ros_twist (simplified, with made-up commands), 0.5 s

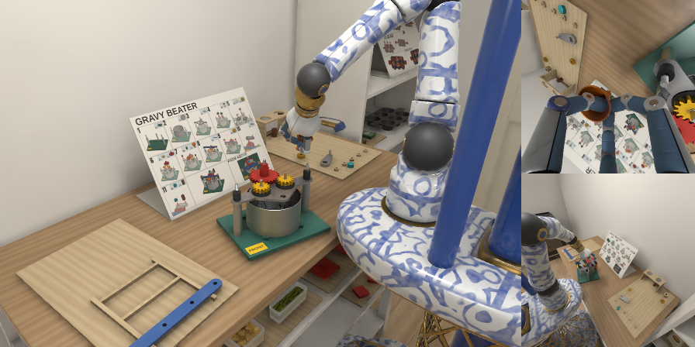R 381 56 1077, 39 -37 -85, 14 93 -34, 2, tips 0 -10 132, 7 4 132, -7 5 132. Base. Camera -210 878 1526, 59 -66 -47, -75 -66 0

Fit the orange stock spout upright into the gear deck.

twist: {linear: {x: -0.107, y: 0.219, z: 0.026}, angular: {x: -0.40, y: 0.47, z: 1.03}}
gripper: {position: 0.001}
thumb: {thumb_x: 0.000, thumb_y: 0.000, thumb_z: 0.000}
index: {index_x: 0.000, index_y: 0.000, index_z: 0.000}
middle: {middle_x: 0.000, middle_y: 0.000, middle_z: 0.000}
cmd_vel: {linear: {x: 0.000, y: 0.000}, angular: {z: 0.000}}
